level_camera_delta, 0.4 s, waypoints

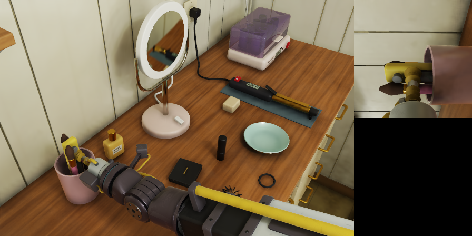R -213 531 505, -81 0 59, 14 97 19, 40. Camera 653, 0 65 76, 100 0 0

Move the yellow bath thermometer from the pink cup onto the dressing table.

R500500500500500500460
